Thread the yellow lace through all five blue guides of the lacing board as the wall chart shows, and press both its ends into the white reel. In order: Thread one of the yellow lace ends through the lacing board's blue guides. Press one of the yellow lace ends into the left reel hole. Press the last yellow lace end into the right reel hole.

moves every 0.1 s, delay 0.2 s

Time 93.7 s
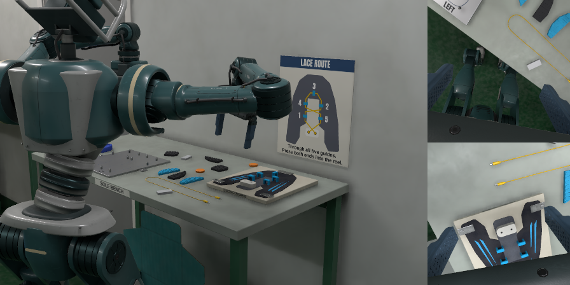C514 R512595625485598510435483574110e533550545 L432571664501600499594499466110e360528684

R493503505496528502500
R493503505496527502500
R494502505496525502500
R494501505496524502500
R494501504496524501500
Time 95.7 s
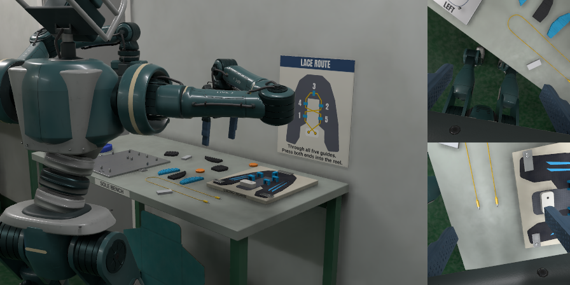C514 R502596632492599507566500575110e538557560 L432571664501600499594499466110e360527684

R500500500500501500500
hold
hold
hold
R499512499499500500460
R498527498499500500460
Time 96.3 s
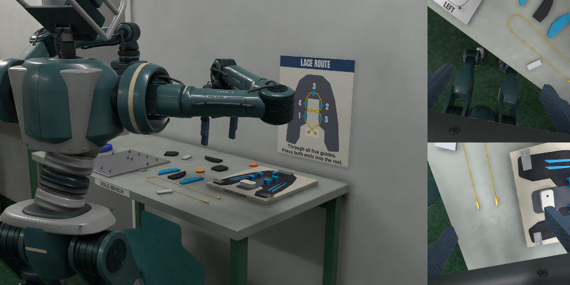C514 R502597632492599508569500573110e538557561 L432571664501600499594499466110e360527684

R497541497500500500460
R496549497500500500460
R496553497500500500460
R497552497500500500460
R498543498500500500460
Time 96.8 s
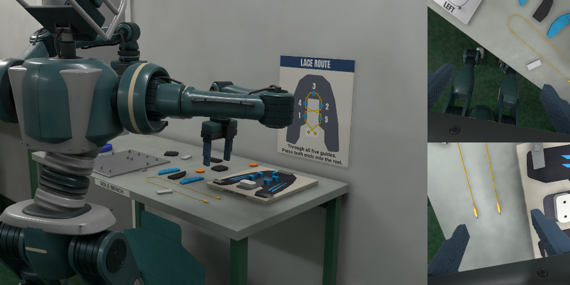C514 R500616631492599506569501572074e537559559 L432571664501600499594499466110e360527684

R499532499501500500466
R500517499
R500505500500500499500
hold
R500499500500500500500
